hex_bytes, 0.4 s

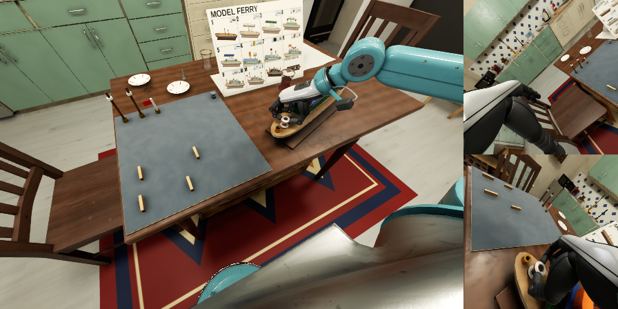R 165 354 380, 1 100 -1, -89 1 46, 11, tips 17 28 106, 18 64 108, 6 45 63. L -464 39 15, 0 100 0, 43 0 -90, 96, tips 15 12 123, 21 -106 124, 4 -106 125. Base. Head -26 54. Camera 439, 0 81 58, 100 0 0

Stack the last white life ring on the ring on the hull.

8008038A7800800800FFF800800800800800800800800800800800800800800800000800800800800800800800800800800800800800800
